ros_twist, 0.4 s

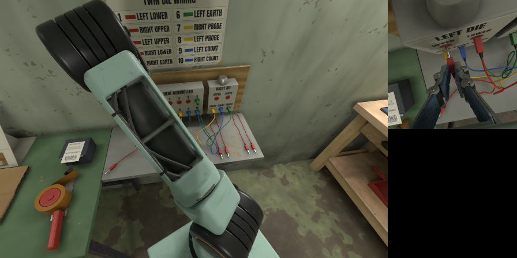R 658 73 215, 31 -10 -95, -36 -93 -2, 12. Camera -12 95 749, 58 -34 -74, -50 -87 0

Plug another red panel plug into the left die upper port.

twist: {linear: {x: 0.045, y: -0.017, z: 0.001}, angular: {x: 0.00, y: 0.00, z: 0.00}}
gripper: {position: 0.000}
